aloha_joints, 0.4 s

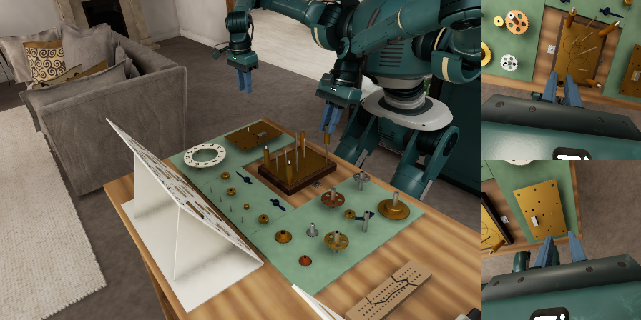R joints 128 63 -124 118 -74 84 -131, 389 -285 169, -1 0 -100, 0 -100 0, 28. L joints 124 18 -116 131 -95 66 -69, 348 48 136, 36 0 -93, 0 -100 0, 15. Torso joints 349. Base. Camera 976 634 621, -42 -72 -56, -82 56 -10
[2.162, 0.320, -2.023, 2.292, -1.660, 1.145, -1.196, 0.13, 2.240, 1.098, -2.156, 2.051, -1.295, 1.465, -2.293, 0.25, 0.349, 0.000, 0.000, 0.000]

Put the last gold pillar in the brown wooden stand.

[2.126, 0.305, -2.051, 2.294, -1.718, 1.131, -1.160, 0.00, 2.240, 1.098, -2.156, 2.050, -1.295, 1.465, -2.293, 0.25, 0.349, 0.000, 0.000, 0.000]
